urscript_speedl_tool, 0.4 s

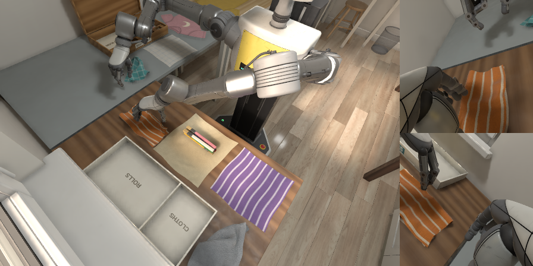R -307 650 726, 0 100 0, -42 0 -91, 31, tips 13 18 134, 16 84 135, 7 47 80, -11 43 71. L -168 694 545, -1 100 0, 99 1 -13, 95, tips 10 3 134, 25 -109 136, 7 -108 135, -11 -107 131. Base. Camera 774, 5 83 56, 100 -6 0

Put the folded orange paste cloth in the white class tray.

speedl(in_tool([-0.001, 0.001, 0.000, 0.00, 0.00, 0.00]), a=5) # right
rq_move(180) # right
set_thumb([0.000, 0.000, 0.000]) # right
set_index([0.000, 0.000, 0.000]) # right
set_middle([0.000, 0.000, 0.000]) # right
set_ring([0.000, 0.000, 0.000]) # right
speedl(in_tool([0.027, -0.049, 0.014, 0.00, 0.01, 0.47]), a=5) # left
rq_move(56) # left
set_thumb([0.002, -0.012, -0.001]) # left
set_index([0.000, 0.022, 0.000]) # left
set_middle([0.000, 0.014, 0.000]) # left
set_ring([0.000, 0.012, 0.000]) # left
set_base([0.000, 0.000, 0.000])
